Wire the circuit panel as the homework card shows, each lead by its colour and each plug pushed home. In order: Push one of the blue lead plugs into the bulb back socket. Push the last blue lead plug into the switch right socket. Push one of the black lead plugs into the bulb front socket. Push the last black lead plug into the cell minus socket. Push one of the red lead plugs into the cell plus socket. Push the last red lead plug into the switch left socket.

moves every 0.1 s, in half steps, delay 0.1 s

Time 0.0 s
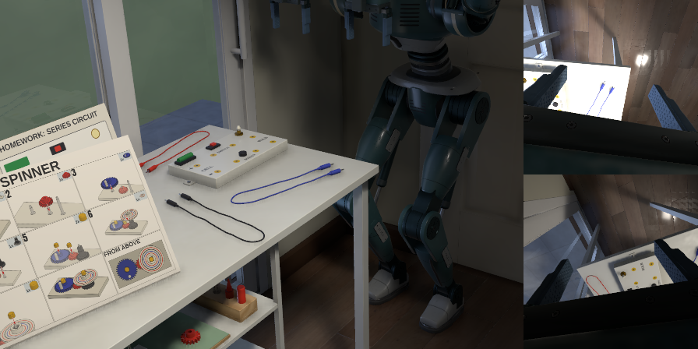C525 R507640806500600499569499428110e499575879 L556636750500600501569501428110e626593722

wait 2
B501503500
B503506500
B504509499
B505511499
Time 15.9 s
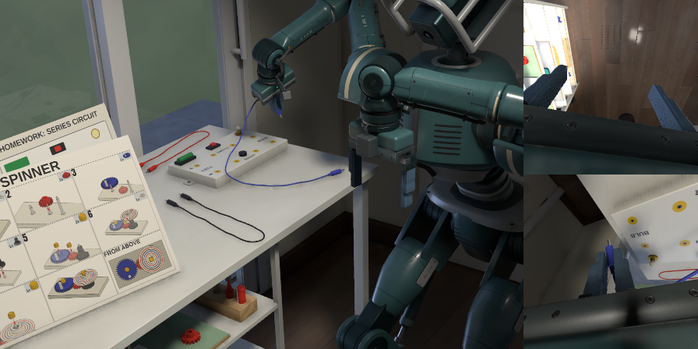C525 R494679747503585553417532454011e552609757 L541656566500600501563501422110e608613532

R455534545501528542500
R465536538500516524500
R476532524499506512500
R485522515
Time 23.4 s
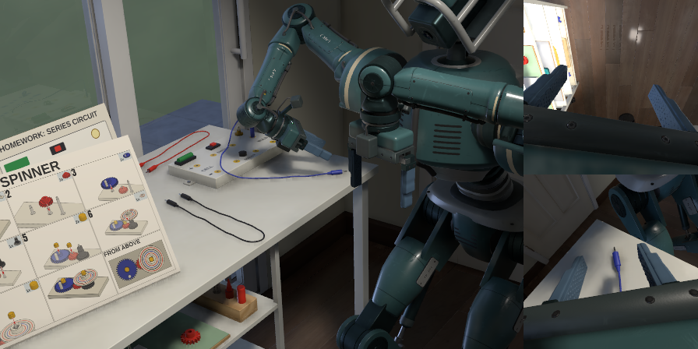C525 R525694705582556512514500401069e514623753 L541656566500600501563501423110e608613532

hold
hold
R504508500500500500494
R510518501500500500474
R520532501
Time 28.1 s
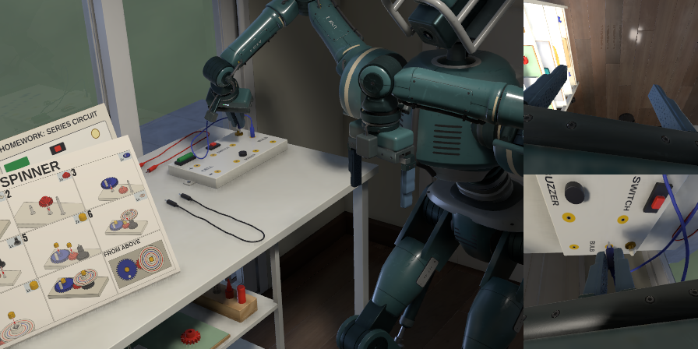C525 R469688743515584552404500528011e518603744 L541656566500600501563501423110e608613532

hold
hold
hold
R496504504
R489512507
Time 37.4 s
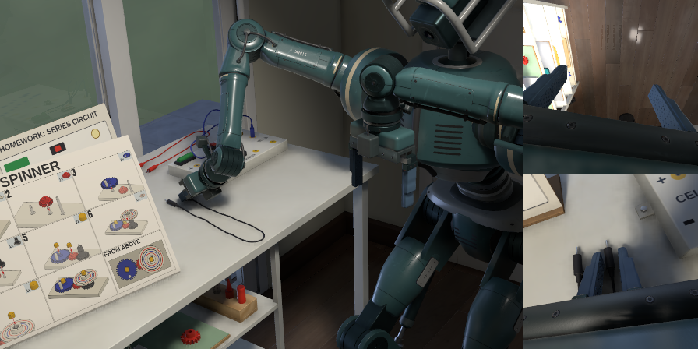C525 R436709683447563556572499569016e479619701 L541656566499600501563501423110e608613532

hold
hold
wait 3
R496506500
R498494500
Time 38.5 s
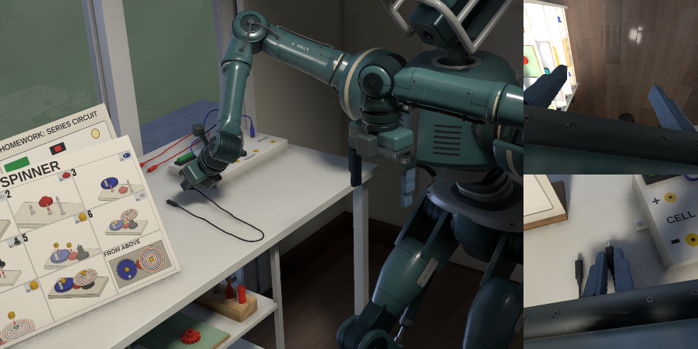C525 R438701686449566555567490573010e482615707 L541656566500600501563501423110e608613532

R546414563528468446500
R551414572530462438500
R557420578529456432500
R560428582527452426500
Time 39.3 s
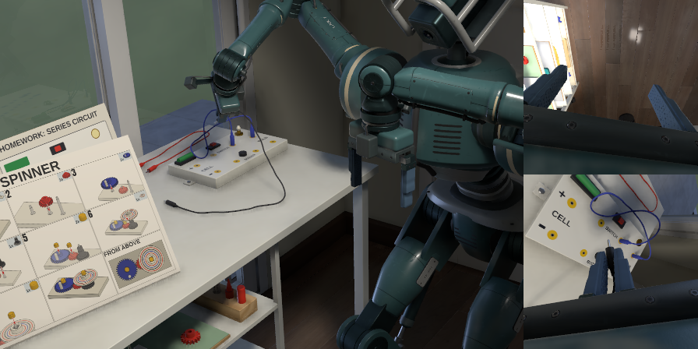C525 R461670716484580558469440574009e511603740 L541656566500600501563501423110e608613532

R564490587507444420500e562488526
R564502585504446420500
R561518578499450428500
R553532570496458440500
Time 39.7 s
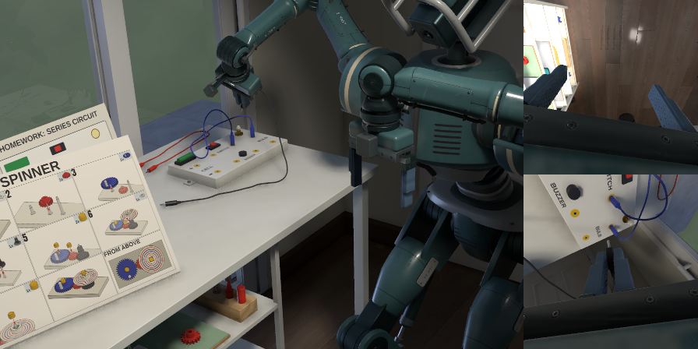C525 R475670734507580560416472546010e525601746 L541656566500600501563501423110e608613532

R542548559497470458500
R533562548498482474500
R524566534499492486500
R514560523
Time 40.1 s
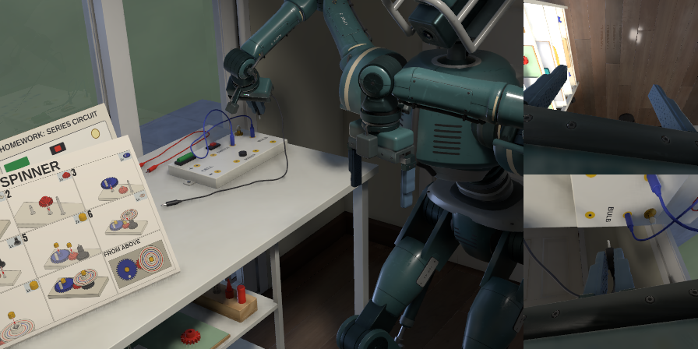C525 R483681746517578560404499528010e530602749 L541656566500600501563501423110e608613532

R509544515
R507528509
R504514504
hold
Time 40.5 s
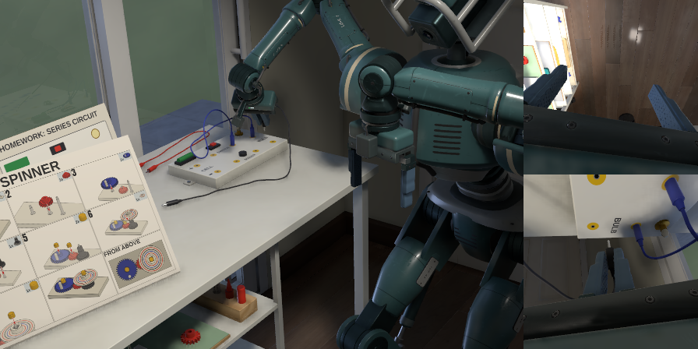C525 R485690749518578560404500528010e528604750 L541656566500600501563501423110e608613532

hold
hold
hold
hold
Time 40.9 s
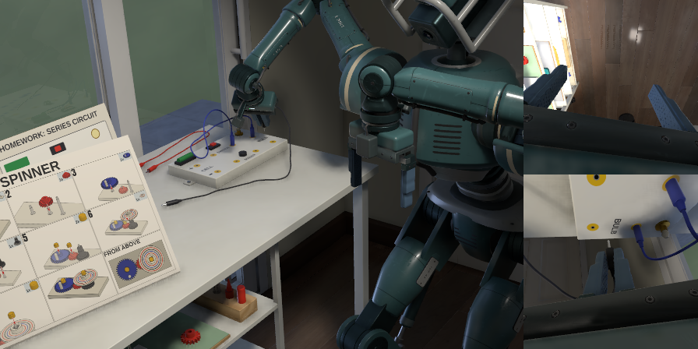C525 R485690749518578560404500528010e528604750 L541656566500600501563501423110e608613532

hold
hold
hold
hold
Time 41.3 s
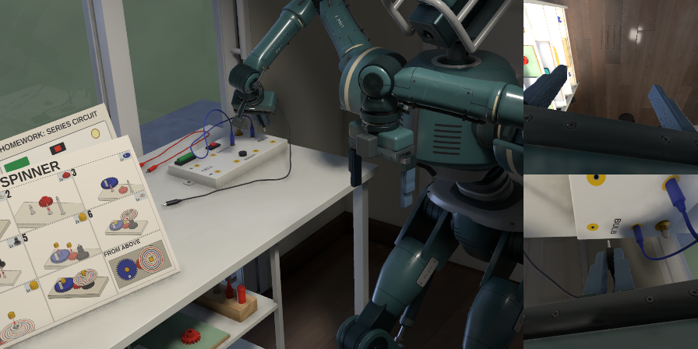C525 R485690749518578560404500528010e528604750 L541656566500600501563501423110e608613532

hold
hold
hold
R504504500
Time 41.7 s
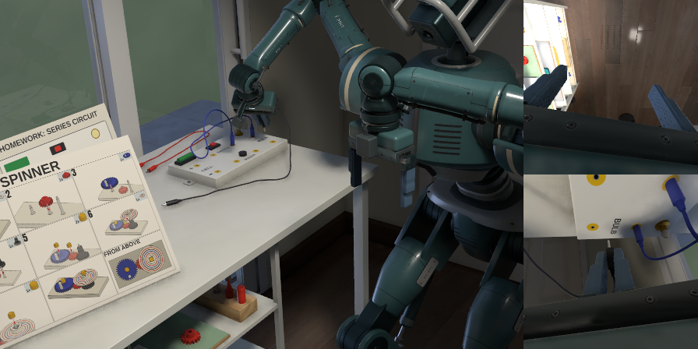C525 R485690749518578560404500528010e528604750 L541656566500600501563501423110e608613532

R510512499
R518520497
R522524498
R520520497
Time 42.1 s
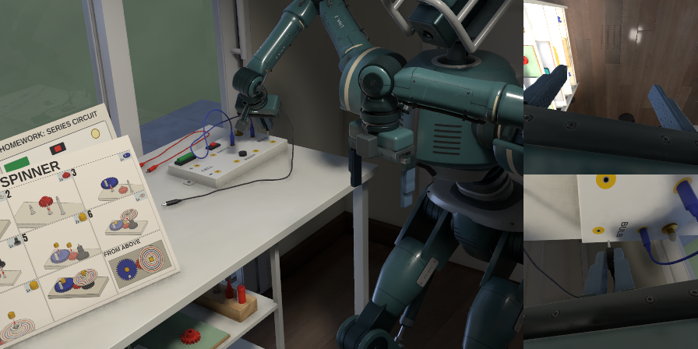C525 R488693749518578560404500528010e528604750 L541656566500600501563501423110e608613532

R512516497
R506508498
hold
hold
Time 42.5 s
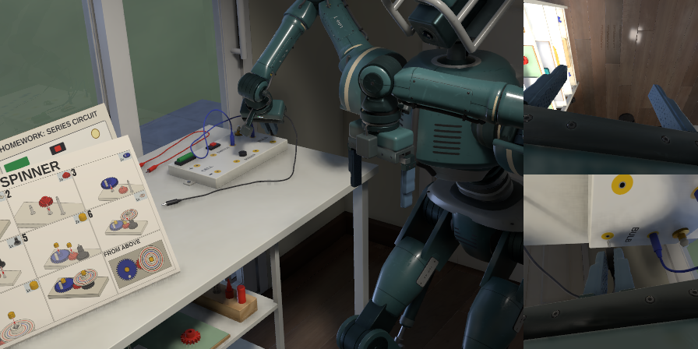C525 R491696749518578560404500528010e528604750 L541656566500600501563501423110e608613532

hold
hold
hold
hold
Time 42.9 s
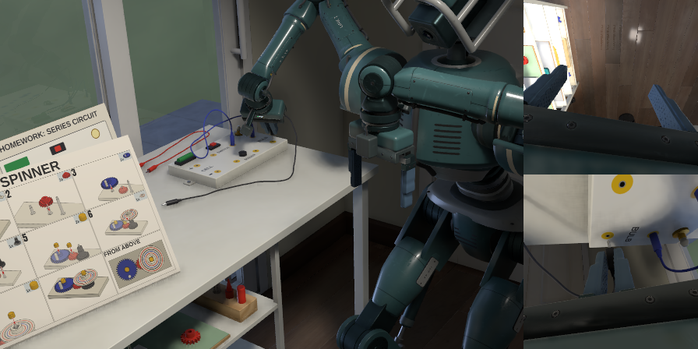C525 R491696749518578560404500528010e528604750 L541656566500600501563501423110e608613532

R500502500
R500506500
R500512500
R498514500
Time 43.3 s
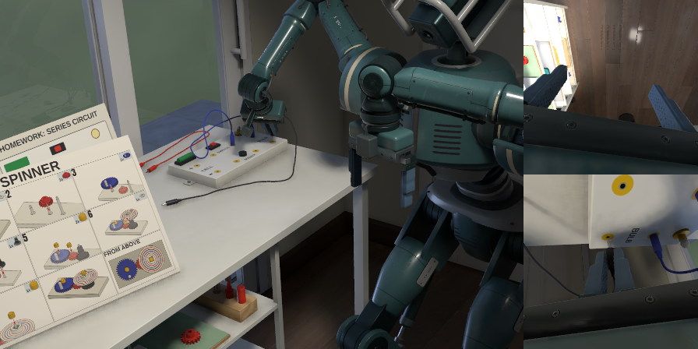C525 R491696749518578560404500528010e527605750 L541656566500600501563501423110e608613532

R498512498
R500510498
hold
hold
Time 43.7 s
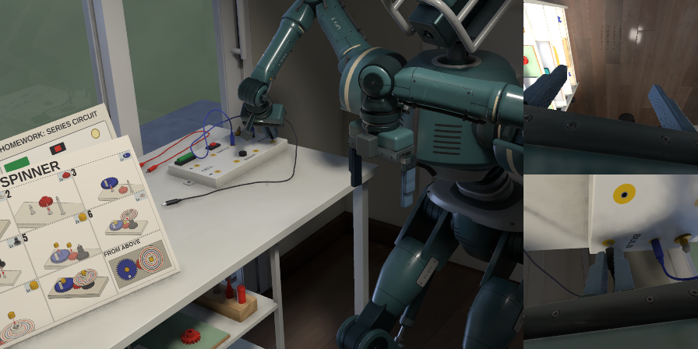C525 R491698749518577561404500528010e525606750 L541656566499600501563501423110e608613532

hold
R500512500
R500522500496498502500
R500526500
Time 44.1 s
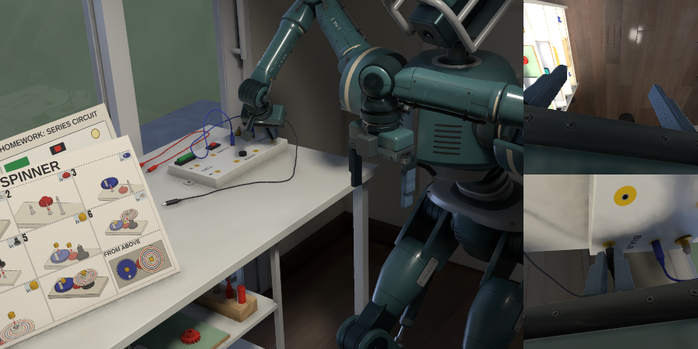C525 R491699749518577561404500528010e525606750 L541656566499600501563501423110e608613532

R500528500494500502500
R498528500494500500500
hold
hold
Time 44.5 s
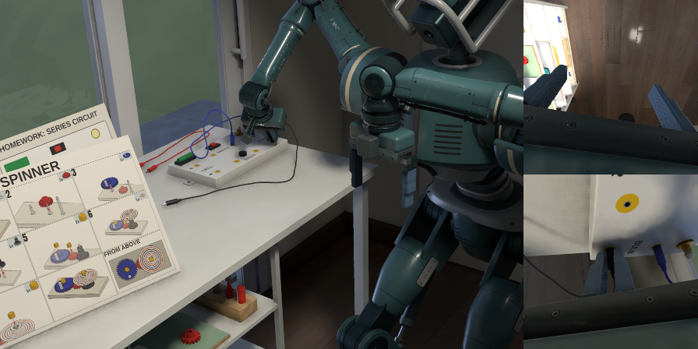C525 R491701749517577561404500528010e524607751 L541656566499600501563501423110e608613532

R500518500
R500508500496500500500
R500498500498500500500
R500496500
hold
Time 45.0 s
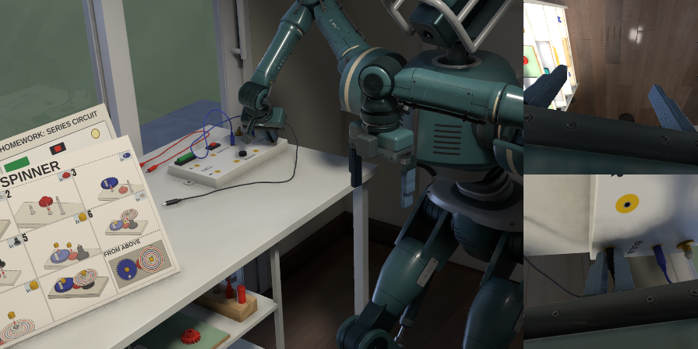C525 R491701749518577561404500528010e524607750 L541656566500600501563501423110e608613532

hold
hold
R500496500500500500514
hold
hold
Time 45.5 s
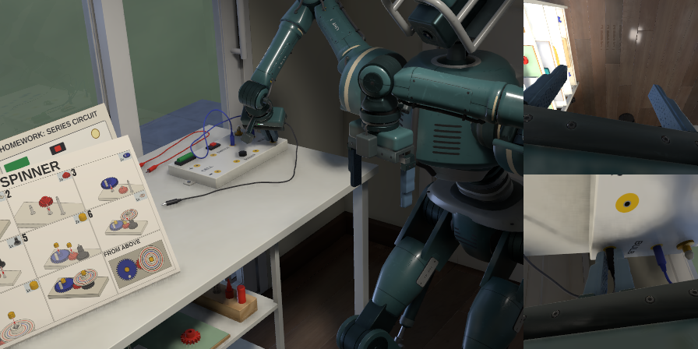C525 R491701749518578560404500528011e525607750 L541656566500600501563501423110e608613532

R500500498
hold
hold
hold
R498492496
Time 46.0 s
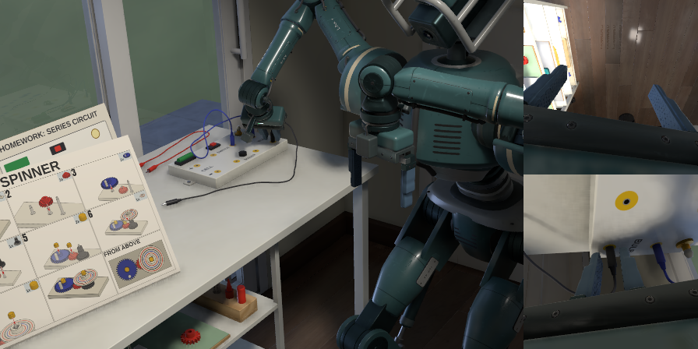C525 R491700749518578560404500528024e525606750 L541656566500600501563501422110e608613532

R497480492500500500503
R495462484
R494448476e516492499
R488436469502502502500e516492501
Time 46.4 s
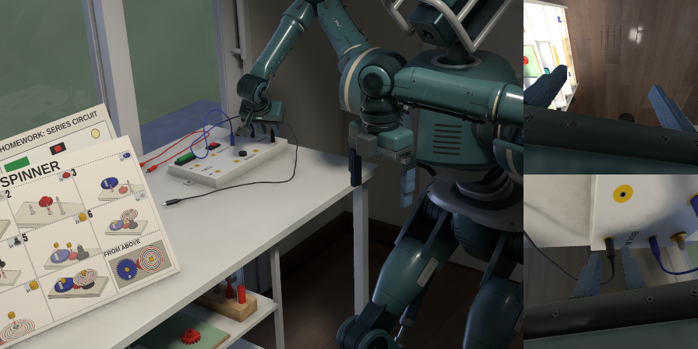C525 R490694746517578560404500528027e526605750 L541656566500600501563501423110e608613532

R483430463501506508503
R475428452503514520500
R464432441504522532500
R451438432505534548500e471490480
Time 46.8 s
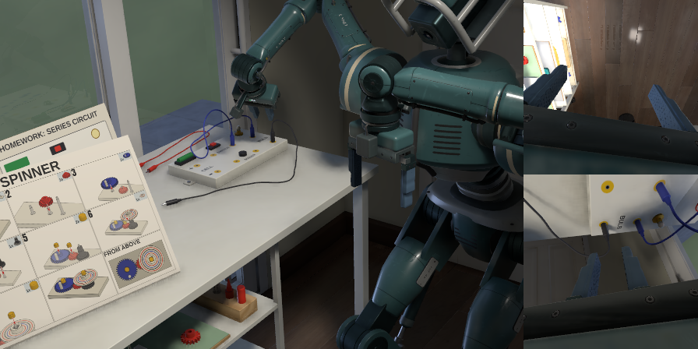C525 R485679736513579560407489535030e529603750 L541656566500600501563501423110e608613532

R441444424504544560503e461472461
R436452415501548566500e451472455
R432462411499550572508e445480450
R428476409493550574500e442484444
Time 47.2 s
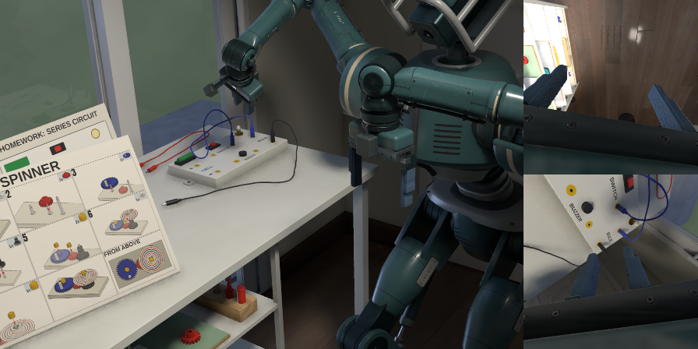C525 R472667719497580560437452561038e521599743 L541656566500600501563501423110e608613532

R428488407489550575509
R428504407485552575500
R428520407481550573509e437492420
R428534409479548573500e429516429
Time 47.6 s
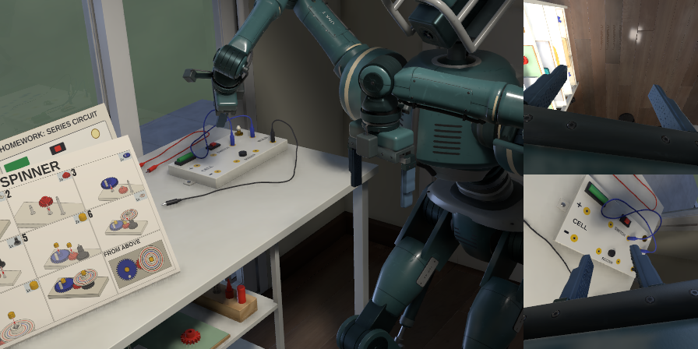C525 R457665699476577559497439579055e508595729 L541656566500600501563501423110e608613532

R432546411475546570506e427530429
R434558415471542568500e429542431
R438562418472538564504e432554435
R445562428472534556500e442556440
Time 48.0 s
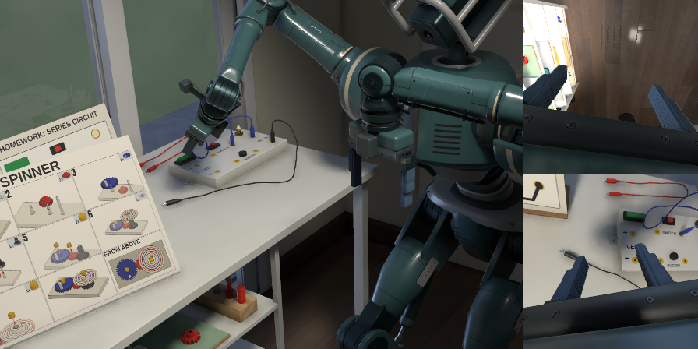C525 R443675681458570557550466579069e493600712 L541656566499600501563501423110e608613532

R454554441475526546500e453552449
R467540458480518533500e470538464
R480528475487510521500e484522473
R489514487493504512500e493508485
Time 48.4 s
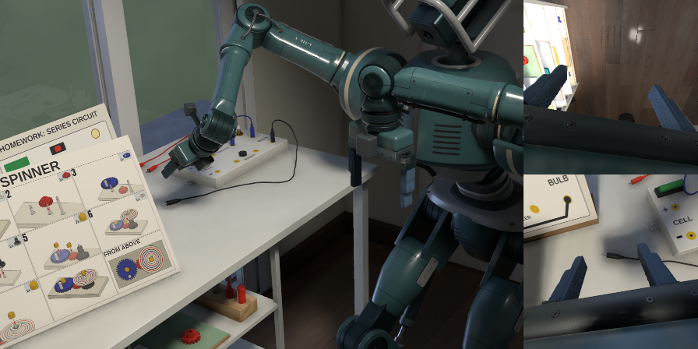C525 R435684670448565556570494571069e483610701 L541656566500600501563501422110e608613532

Re498502496
R500500500500500500500
hold
R500498502
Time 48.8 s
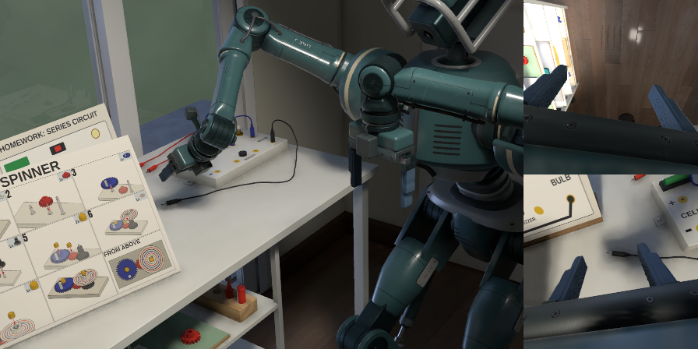C525 R434686668446564555572500570069e482611699 L541656566500600501563501423110e608613532

R500492504500494496500
R500482506498486494500
R499466508495476492500
R499454512493466487500
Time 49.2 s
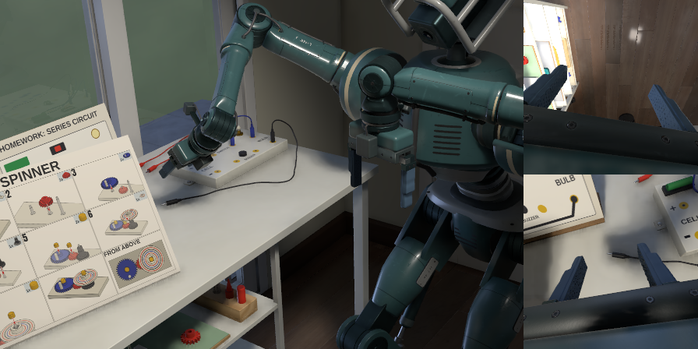C525 R434683669445566550566499575069e483610702 L541656566500600501563501423110e608613532

R499448518493456485500
R499452520493448487500
R501468518495444492500
R501484518494444496500e534590611
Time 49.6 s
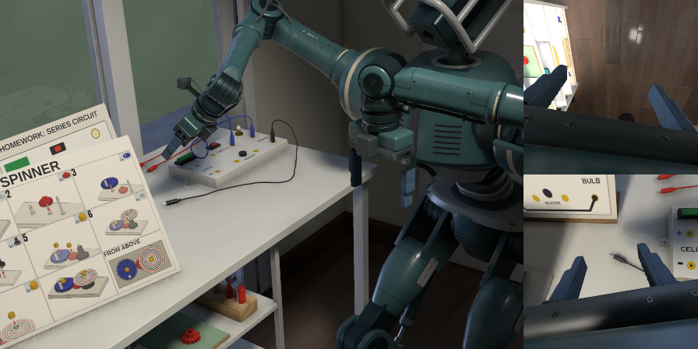C525 R434673673438574525536499593069e491611724 L541656566500600501563501423110e608613532

R499502516496452500500
R499516514498464502500
R499520508500470504500
R500524504500468506500e515680521
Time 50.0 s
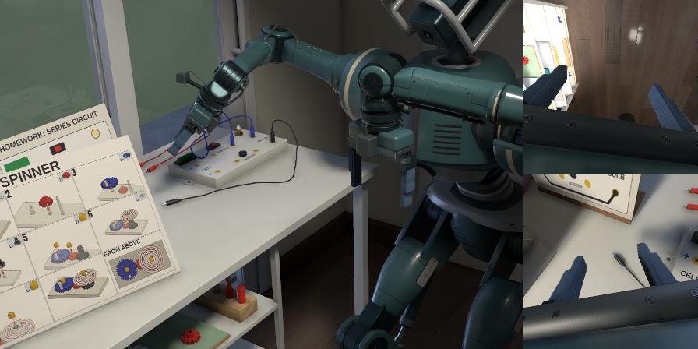C525 R434674675434575501504501600069e497633743 L541656566500600501563501423110e608613532

R500536506497464508500e532696504
R499552514497464510500e558668502
R501558518499464512500
R501560514501464514500
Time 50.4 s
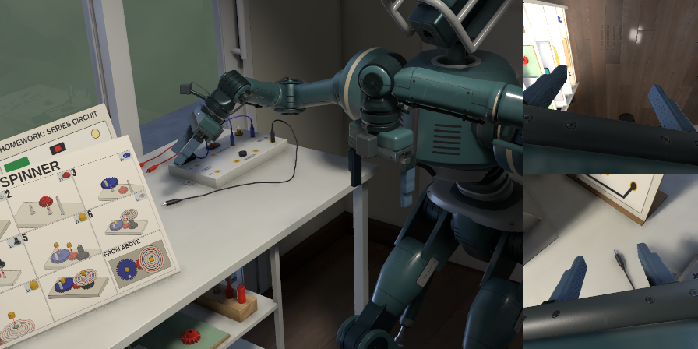C525 R434683677432571482477503597069e504671746 L541656566499600501563501423110e608613532

R501552510501470514500
R499538508499480510500
R500522504500488506500
hold
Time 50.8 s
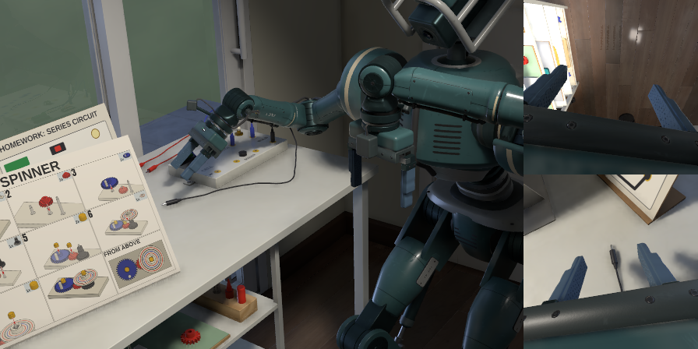C525 R434693679431565468458500591069e518686747 L541656566500600501563501423110e608613532

R500502500
hold
hold
R496508498500500500493
R490518493500500500474
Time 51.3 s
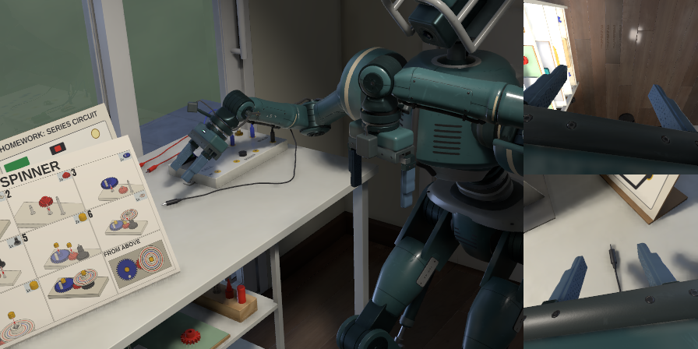C525 R434694679431564467457500590069e520687747 L541656566500600501563501423110e608613532

R485532491
R479542487500498500473
R479546489
R483542491
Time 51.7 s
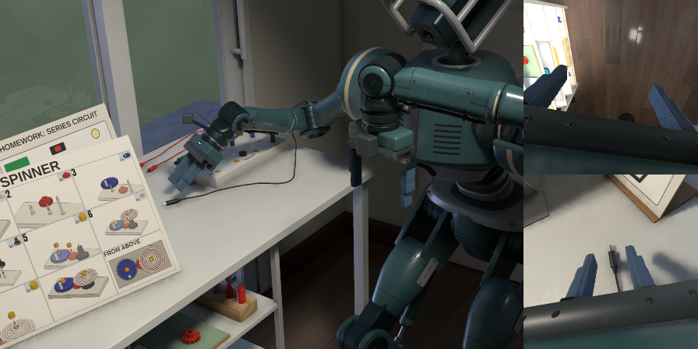C525 R430701677431564467456499590035e519688746 L541656566500600501563501423110e608613532

R490534495
R498528498
R500520500
R500512500
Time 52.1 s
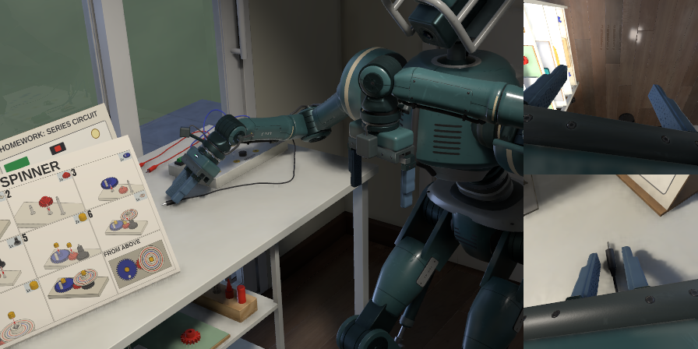C525 R429708676431564467456499590030e519690745 L541656566500600501563501422110e608613532

hold
hold
hold
R500504500
R500506500
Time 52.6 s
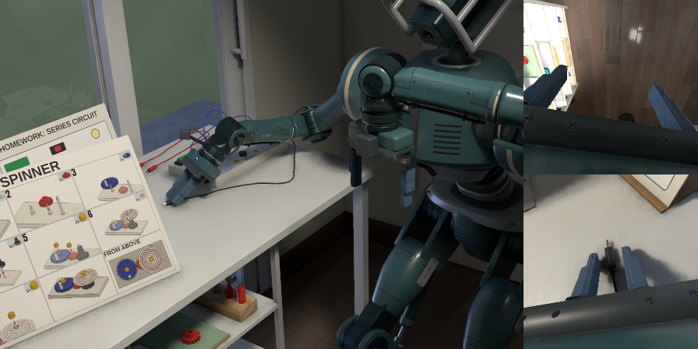C525 R429709676431564467456499590030e519691744 L541656566500600501563501423110e608613532

hold
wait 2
R500502500500500500470
hold
hold
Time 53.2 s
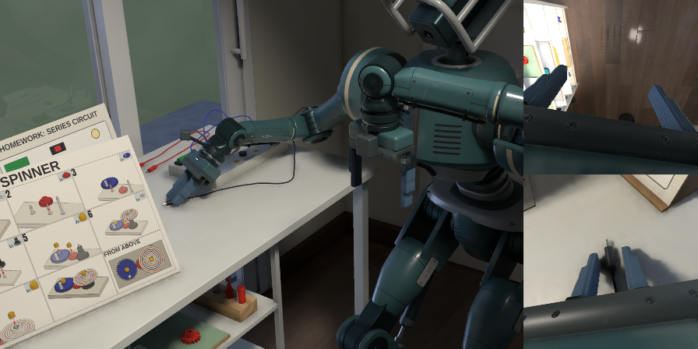C525 R429710676431564467456500590027e520691744 L541656566500600501563501423110e608613532

hold
hold
hold
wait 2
R498494500
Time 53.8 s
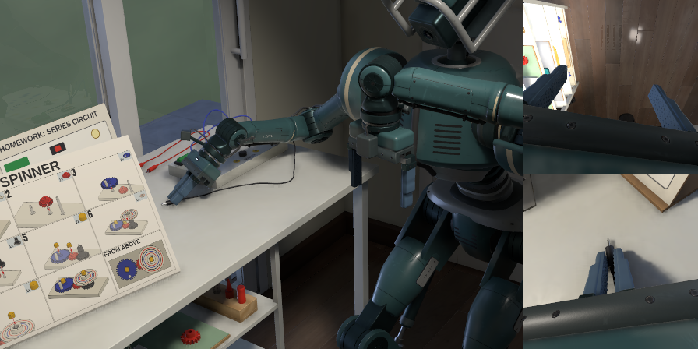C525 R429710676431564467456500590010e520691744 L541656566500600501563501423110e608613532

R500484502
R502466502508498499500e481472511
R506454504520494497500e467452516
R511442509534488494500e451428519
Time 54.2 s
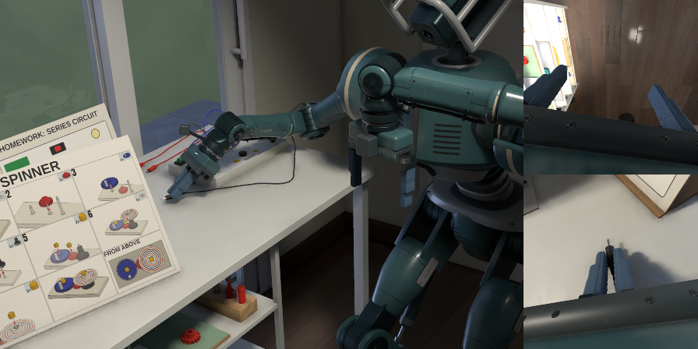C525 R429705676432566469455496589010e518689745 L541656566500600501563501423110e608613532

R515438515547482491500
R519438519559476488500
R522442524567472485500
R524448524570468479500
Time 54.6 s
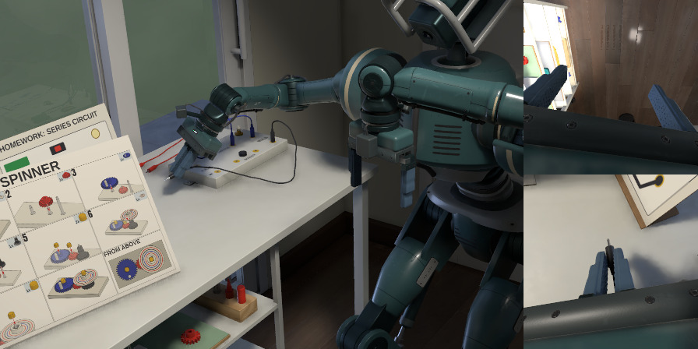C525 R432692680440579487441468574010e506670748 L541656566500600501563501423110e608613532

R524454524568466477500
R524462526566466472500
R524472526564466468500
R522480526560466466500
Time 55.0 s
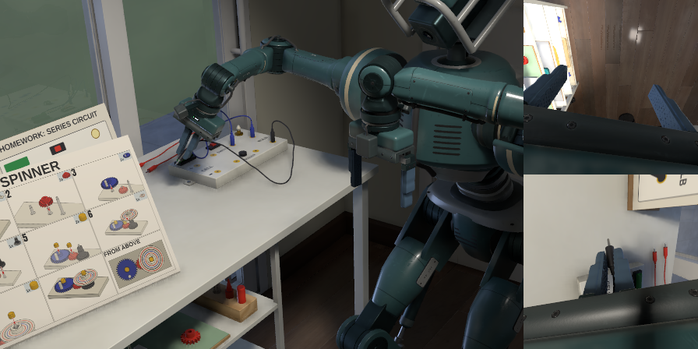C525 R438682686456588517419453534010e496641744 L541656566500600501563501423110e608613532

R522486526559466462500e479418448
R524494524557466458500
R524502524553466458500
R526514528543472461500
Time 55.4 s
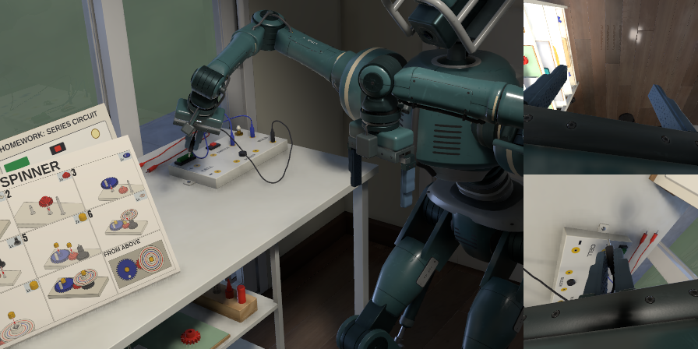C525 R443680691474585546404474494010e492621733 L541656566500600501563501422110e608613532

R526524530532480466500
R526532532522486477500e497486484
R524534530513492487500
R517528521
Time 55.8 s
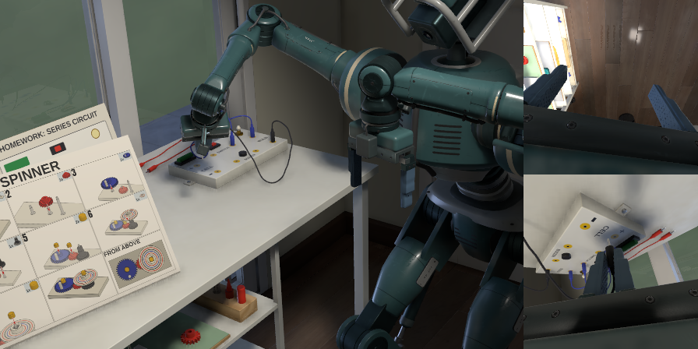C525 R449685698483577561403498476010e490616726 L541656566500600501563501422110e608613532

R511522515
R506512506500500500500
hold
hold
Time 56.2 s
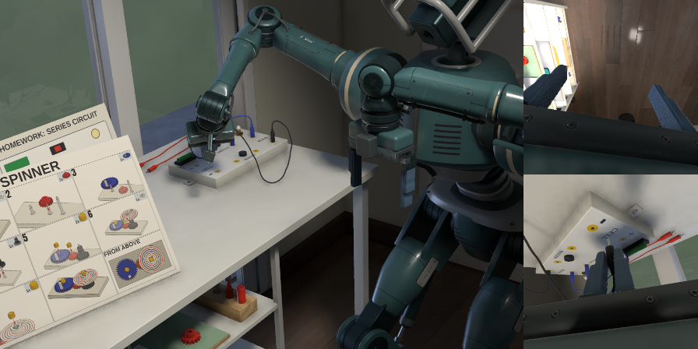C525 R451689700484577562403500475010e490618728 L541656566500600501563501423110e608613532

hold
R504504504
R509510509
R517518513
R521524517
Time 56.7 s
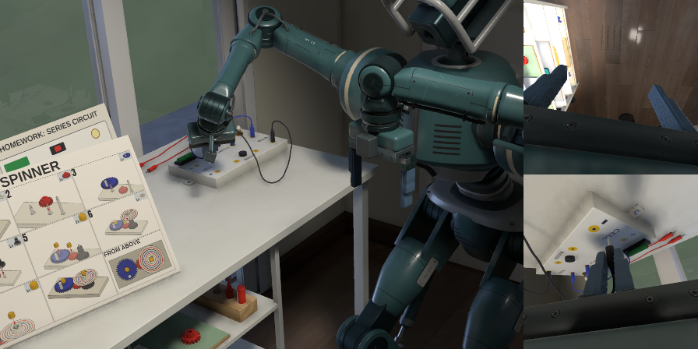C525 R452690701484577562403500475010e490618729 L541656566500600501563501423110e608613532

R517522515
R511514509
R506506504
R502502502
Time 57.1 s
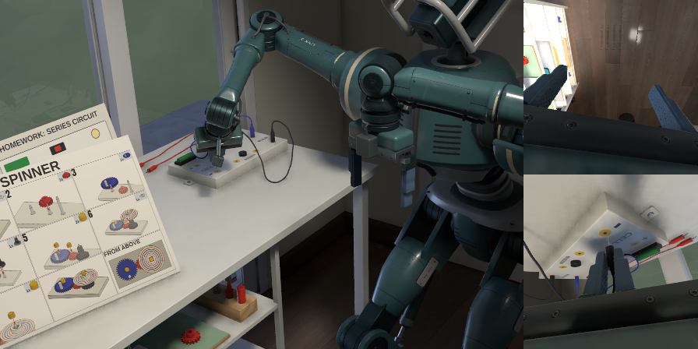C525 R455694704484577562403500475010e491621733 L541656566500600501563501423110e608613532

hold
hold
R500502498
R500506498
R502512500
